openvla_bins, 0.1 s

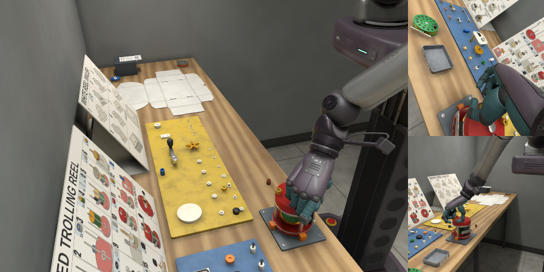R 227 172 685, 3 85 53, -62 43 -66, 12, tips 17 28 106, 17 66 108, 7 43 74, -10 41 64, -21 39 58. Base. Camera 614, -3 -85 -53

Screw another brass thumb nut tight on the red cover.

128 125 132 128 120 123 31 128 128 128 128 128 128 128 128 128 128 128 129 128 128 128 128 128 128
